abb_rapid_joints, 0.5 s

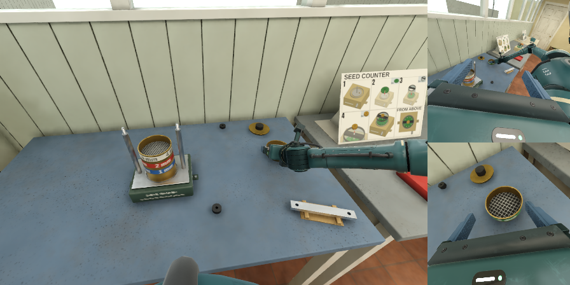R joints 81 53 -114 96 14 -51 -77, 601 -330 67, 78 -20 -59, -26 -97 -2, 110. L joints 18 54 60 134 -48 87 1, 239 271 491, 50 -85 -16, -86 -50 -3, 110. Torso joints 459. Base. Head -8 40. Camera 114 -12 547, 76 -11 -64, -14 -99 0
T_ROB_R: MoveAbsJ [81.0,52.6,-114.2,95.9,14.1,-50.8,-76.7], vmax, fine, tool0;
T_ROB_R: g_MoveTo 110.0;
T_ROB_L: MoveAbsJ [17.8,54.2,60.2,134.4,-47.9,87.3,1.0], vmax, fine, tool0;
T_ROB_L: g_MoveTo 110.0;
Set_torso [459.1];
Set_base [0.0,0.0,0.0];
Set_head [-7.9,40.1];

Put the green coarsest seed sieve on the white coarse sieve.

T_ROB_R: MoveAbsJ [80.5,52.6,-114.2,93.5,14.0,-49.2,-77.1], vmax, fine, tool0;
